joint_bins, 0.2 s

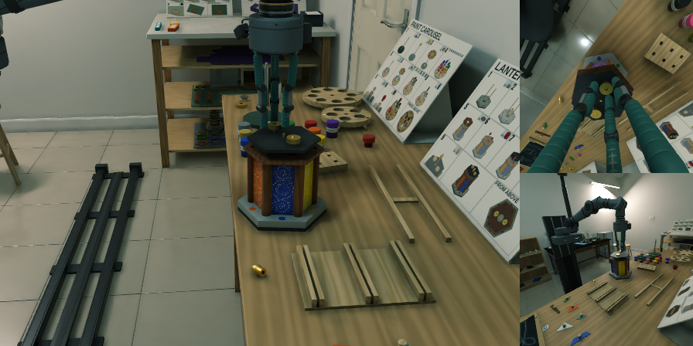R joints -22 6 63 40 -28 92 -5, 692 200 1013, 0 0 -100, 10 100 0, 32. Torso joints 849. Base. Camera 569 -766 1360, 9 90 -43, 100 -10 0

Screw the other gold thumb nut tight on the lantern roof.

139 113 125 134 130 122 48 63 128 128 128 128
